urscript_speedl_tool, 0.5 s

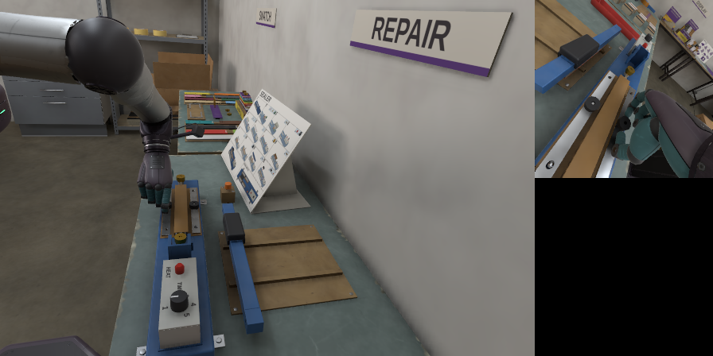R -215 447 673, 0 100 0, 23 0 -97, 17, tips 18 24 107, 17 69 108, 6 44 65, -10 42 58, -22 41 52. Base. Camera 511, 4 45 89, 100 -8 0

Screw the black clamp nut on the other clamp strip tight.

speedl(in_tool([-0.020, -0.025, -0.003, 0.00, 0.00, 0.00]), a=5)
rq_move(212)
set_thumb([0.000, 0.000, 0.000])
set_index([-0.001, -0.002, -0.001])
set_middle([0.000, 0.000, 0.010])
set_ring([0.000, -0.003, 0.009])
set_little([0.001, -0.003, 0.009])
set_base([0.000, -0.001, -0.002])
